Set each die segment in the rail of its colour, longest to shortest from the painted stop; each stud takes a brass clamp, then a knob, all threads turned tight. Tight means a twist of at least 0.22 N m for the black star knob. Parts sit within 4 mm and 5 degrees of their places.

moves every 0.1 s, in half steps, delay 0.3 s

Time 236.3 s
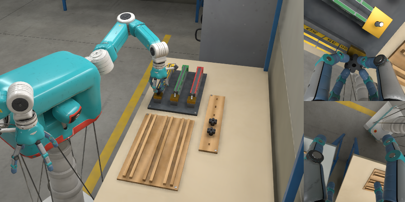C535 R409682442499600500565500576126t500427623i572500623m500572623r428500623e341650429 L505732615500600501576501435024t500516621i522500622m500479622r478500622e465670674

L499498503501604502500t500479487i465499476r536499475
L499498503500604500500i465499476r536499475
L499498503500604500500i465499476r536499475e500504500
L499498503500604500500i465498475r536499475
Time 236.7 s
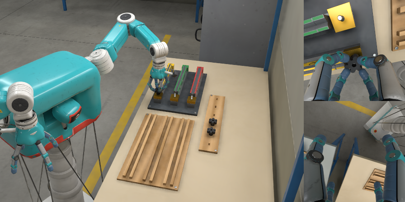C535 R409683442499600500565500576126t500427623i572500623m500572623r428500623e341650429 L505732615499600501507501400024t500516621i522500622m500479622r478500622e465671675

L500498504500604500500i465498475r536498475e500508500
L500498504500604500500i465498475m499536472r536498475
L502498503500604500500i465498475m499536472r536498475
L501498502500604500500i465498475m499536472r536498475e501506502
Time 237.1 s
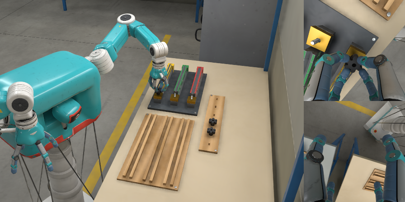C535 R409683442499600500565500576126t500427623i572500623m500572623r428500623e341650429 L504732615500600501434500425024t500516621i522500622m500479622r478500622e465672675

L501498502500604500500i465498475m499536472r536498475
L501498502500604500500i465498475m499536472r536498475
L501498502500604500500i465498475m499536472r536498475e502504499
L501498502500604500500i465498475m499536472r536498475
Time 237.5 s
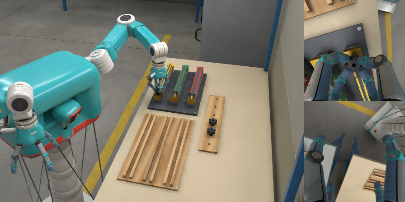C535 R409682442499600500565500576126t500427623i572500623m500572623r428500623e341650429 L504732615500600501400500494024t500516621i522500622m500479622r478500622e465673675

L503498501500596500500i465498475m499536472r536498475e501506502
L503498501500560500500t500480487i465497475m499536472r536497475
L502498499500522500500i465497476m499536472r536497475
Li465497476m499536472r536497475
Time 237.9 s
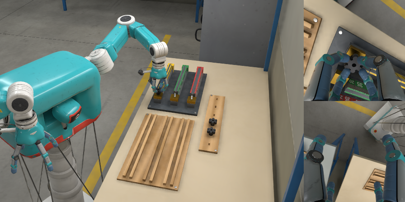C535 R409682442499600500565500576126t500427623i572500623m500572623r428500623e341650429 L504732615500600501425499566024t500516621i522500622m500479622r478500622e465674675

Li465497476m499536472r536497475
Lt500484491i472498483m499530481r529498483
L500496500500496500500t500494498i489499496m500511495r511499496
L500496500500492500500t500501500i501500500m500499500r499500500
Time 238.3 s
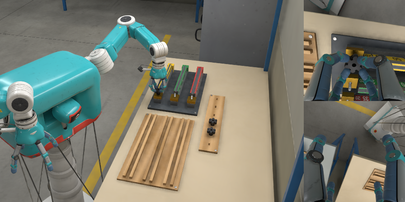C535 R409682442499600500565500576126t500427623i572500623m500572623r428500623e341650429 L504732615500600501438499579024t500516621i522500622m500479622r478500622e465674675

L500496500500490500500t500503500i502500500m500497500r498500500
L500496500500486500500t500504500i504500500m500496500r496500500
L500496500500478500500t500505500i505500500m500494500r495500500
L500494500500464500500t500509501i508500501m500493501r493500501
L500494500500436500500t500509501i505500501r496500501e502498499
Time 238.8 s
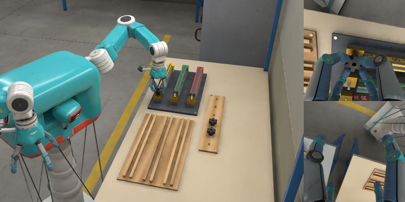C535 R409682442499600500565500576126t500427623i572500623m500572623r428500623e341650429 L504731615500600501434499575026t500518621i523500622m500478622r477500622e465673675

L498496501499410498500r497500501
L498498501499398498500t500504501m500498500e497498499
L498498501500396500500
L501498502500396500500e500498500
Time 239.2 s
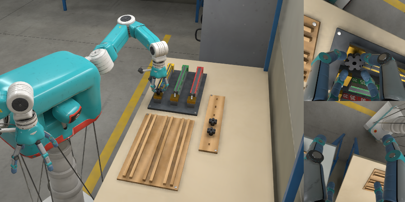C535 R409682442499600500565500576126t500427623i572500623m500572623r428500623e341650429 L505731615500600501410499545042t500527622i529500623m500472623r471500623e465673675

L501498502502396499500
L500498500502396499500e499498503
L497498499499398498500
L498498501499398498500
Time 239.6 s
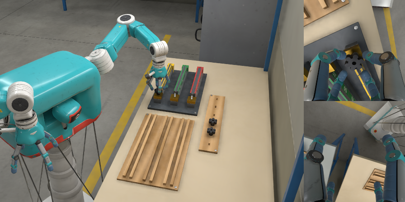C535 R409682442499600500565500576126t500427623i572500623m500572623r428500623e341650429 L505731615500600501405500467046t500530623i530500623m500470623r470500623e465672675

L498498501500396500500e500498500
L500498500500396500500
L500498500501396497500
L498498501502396499500e500498500
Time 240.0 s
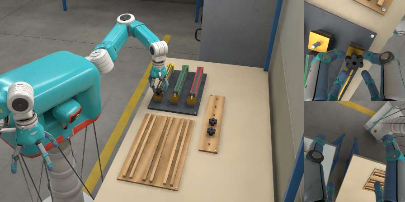C535 R409682442499600500565500576126t500427623i572500623m500572623r428500623e341650429 L504731615500600501456501410046t500530623i530500623m500470623r470500623e465671675

L500496500500396500500
L500498500499396498500
L498498501500396500500e498498501
L498496501500396500500
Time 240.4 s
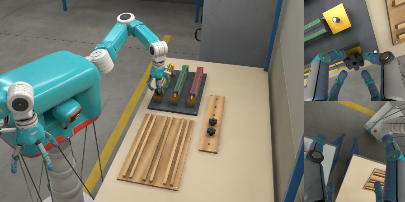C535 R409683442499600500565500576126t500427623i572500623m500572623r428500623e341650429 L505731615500600501533501406046t500530623i530500623m500470623r470500623e465670674

L500498500499396498500
L500498500502396499500e502496499
L498498501502396499500
L500498500500396500500e502500499
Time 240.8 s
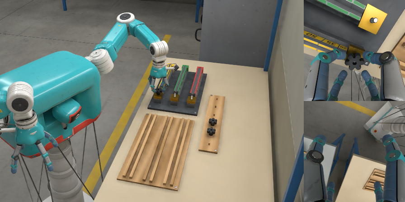C535 R409682442499600500565500576126t500427623i572500623m500572623r428500623e341650429 L505731615500600501591501458046t500530623i530500623m500470623r470500623e464669674

L498498501499396498500
L498498501499398498500
L498498501500398500500e502496496
L500498500500396500500
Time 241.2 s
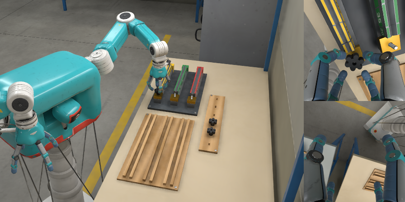C535 R409683442499600500565500576126t500427623i572500623m500572623r428500623e341650429 L505731615500600501594500535046t500530623i530500623m500470623r470500623e464669674

L500498500500396500500e502498499
L500498500500396500500
L500498500502400499500
L498502501502424499500e500498500
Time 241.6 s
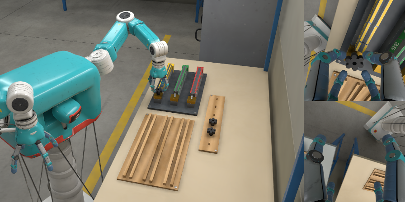C535 R409682442499600500565500576126t500427623i572500623m500572623r428500623e341650429 L505731615500600501541499591046t500530623i530500623m500470623r470500623e464668674

L498506501500452500500
L501502502500478500500
L501500502500494500500
hold
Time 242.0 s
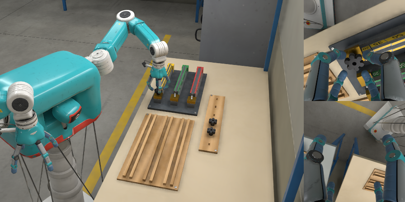C535 R409683442499600500565500576126t500427623i572500623m500572623r428500623e341650429 L504732615500600501478498598046t500530623i530500623m500470623r470500623e465667674

L498498501
hold
hold
L497498499499504498500t500495500i496500500m500505500r504500500
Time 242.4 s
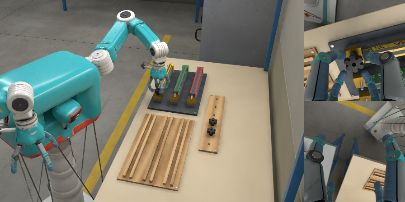C535 R409682442499600500565500576126t500427623i572500623m500572623r428500623e341650429 L505732615499600501472499596046t500530623i530500623m500470623r470500623e465667674

L497498499499506498500
L498498501500508500500t500495500i496500500r504500500
L500498500500514500500t500495500i496500500m500505500r504500500
L500498500500538500500t500495500i496500500m500501500r504500500
L500498500500564500500t500501500i496500500m500499500r504500500
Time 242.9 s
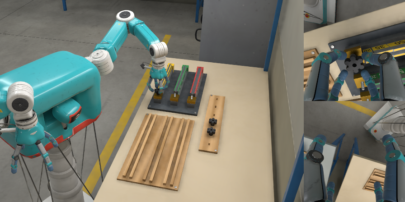C535 R409682442499600500565500576126t500427623i572500623m500572623r428500623e341650429 L504732615500600501475499597039t500526623i527500623m500474623r473500623e464667674

L500498500499584503500t500501499i496500500r504500500e502508503
L500498500499596503500i496500500r504500500
L500498500500602500500t500493498i493500498m500508498r507500498
L498500501500604500500t500483493i479500489m500523489r521500489e499508503
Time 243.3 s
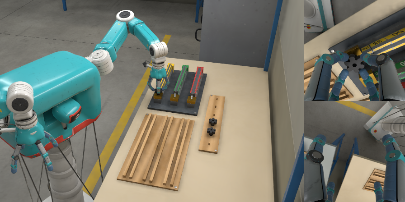C535 R409682442499600500565500576126t500427623i572500623m500572623r428500623e341650429 L504732615500600501511499599038t500525624i523500623m500474623r477500623e464667674

L498500501500604500500t500482492i477500487m500524488r523500487
L498498501500604500500t500481491i475500485m500525487r525500485
L498498501500604500500t500481490i473500483m500526486r528500483
L498500501500604500500t500486494i478500488m500520491r522500488e502506499
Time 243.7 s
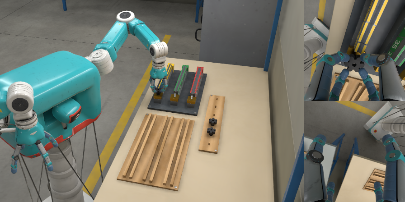C535 R409683442499600500565500576126t500427623i572500623m500572623r428500623e341650429 L505732615500600501578500563032t500522622i520500623m500477622r479500623e464669674

L498500501499604503500t500487494m500522489r523500487
L498500501499604503500t500486493i477500486m500523488r524500486e501506502
L498500501501604502500i476500486m500524487r525500485
L498500501500604500500t500485492i475500484m500525486r526500484e502506499
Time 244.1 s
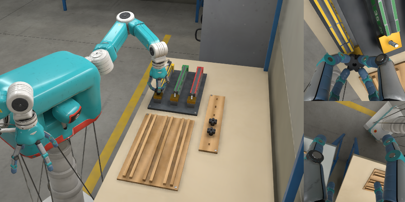C535 R409682442499600500565500576126t500427623i572500623m500572623r428500623e341650429 L505732615500600501599500489027t500519621i520500622m500478622r480500623e464669674

L498500501501606502500t500484491i474500483m500526485r527500483
L498500501501604502500t500483491i473500482m500527484r528500482
L498500501501604502500t500482490i472500481m500528483r529500481e503506501
L498500501501604502500i471500481m500529483
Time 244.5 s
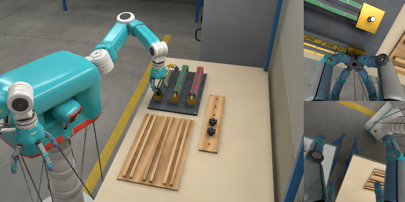C535 R409683442499600500565500576126t500427623i572500623m500572623r428500623e341650429 L505732615500600501562500422027t500519621i520500622m500478622r480500623e464670675

L498500501501604502500t500481489i470500479m500530481r531500479
L498500501501604502500t500480488i469500478m500531480r532500478e503506501
L498500501501604502500
L498500501501604502500t500478487i467500476m500533478r533500476
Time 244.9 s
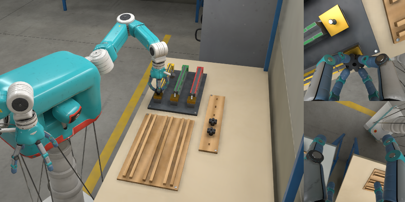C535 R409682442499600500565500576126t500427623i572500623m500572623r428500623e341650429 L505732615500600501488501401027t500519621i520500622m500478622r480500623e464670675

L498500501501604502500i466500475m500534477r534500475e503504501
L498500501500604500500t500477486i465500474m500535476r535500474
L498500501500604500500
L498500501503604501500e504504500
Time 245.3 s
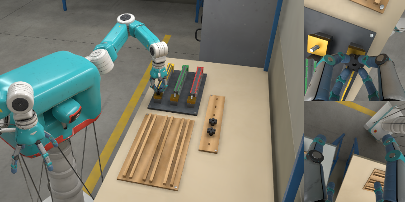C535 R409682442499600500565500576126t500427623i572500623m500572623r428500623e341650429 L505732615500600500421500439028t500519621i520500622m500478622r480500623e465672675

L498500501503604501500
L498500501500604500500
L498500501500604500500e499508503
L498500501500598500500
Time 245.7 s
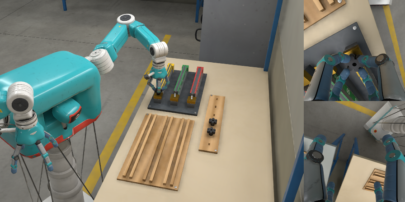C535 R409683442499600500565500576126t500427623i572500623m500572623r428500623e341650429 L505732615500600501401499514028t500519621i520500622m500478622r480500623e465672675

L498500501500560500500
L498500501500520500500
hold
hold
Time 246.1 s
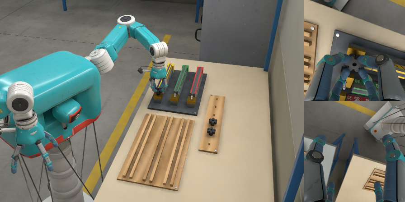C535 R409682442499600500565500576126t500427623i572500623m500572623r428500623e341650429 L504732615500600501435499576028t500519621i520500622m500478622r480500623e465673675

L498498501500496500500i466500474m500534476
L498496501500492500500t500484491i474500483m500526485r527500483
L498494501500490500500t500499499i493500496m500508497r507500496
L498494501500488500500t500510502i509500500m500494501r492500500
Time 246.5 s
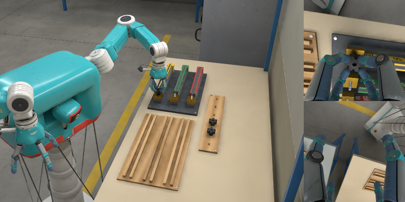C535 R409683442499600500565500576126t500427623i572500623m500572623r428500623e341650429 L504732615500600501438499578028t500519621i520500622m500478622r480500623e465673675

L498492501500478500500t500512503i511500501m500491502r489500501
L498492501500462500500t500511502i513500501m500489501r488500501
L501494502502434499500t500504501i507500501m500494501r494500501e499502503
L501496502502406499500i502500501m500498500
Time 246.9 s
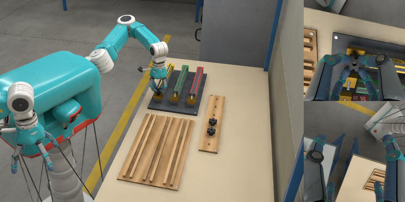C535 R409682442499600500565500576126t500427623i572500623m500572623r428500623e341650429 L504732615499600501431499573033t500523622i522500622m500477622r478500622e465673675

L500498500499394498500
L498498501499390498500i499500500e497498499
L498498501500390500500
L500498500500392500500e502498499
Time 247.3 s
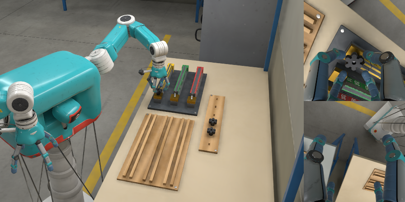C535 R409682442499600500565500576126t500427623i572500623m500572623r428500623e341650429 L505731615500600501403499524048t500530624i531500623m500469623r469500623e465672675

L500498500500390500500
L500498500500390500500
L498498501500392500500e500498500
L498498501501392497500
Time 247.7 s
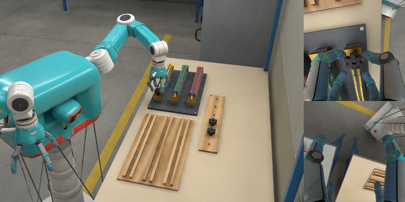C535 R409682442499600500565500576126t500427623i572500623m500572623r428500623e341650429 L504731615500600501417500444048t500530624i530500623m500469623r469500623e465671675

L498498501501390497500
L498498501500390500500e501498497
L500496500500390500500
L500496500500390500500e502498499
